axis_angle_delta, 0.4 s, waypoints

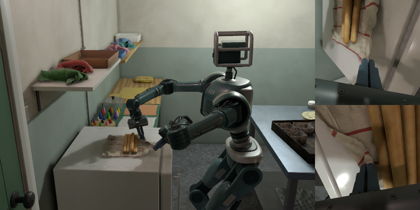R 492 -66 22, -23 -2 -97, 97 6 -23, 3. L 402 123 50, 72 -1 -70, -70 1 -72, 2. Base. Camera 320 1575 773, 5 -95 -32, -100 -5 0

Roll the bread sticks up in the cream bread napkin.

right position: -0.3 0.0 0.2; rotation: 0.11 -0.99 0.00 1.1; gripper: 0.2
left position: 0.1 0.0 0.0; rotation: 0.20 0.98 0.00 0.7; gripper: 0.1
base: 0.0 0.0 0.0
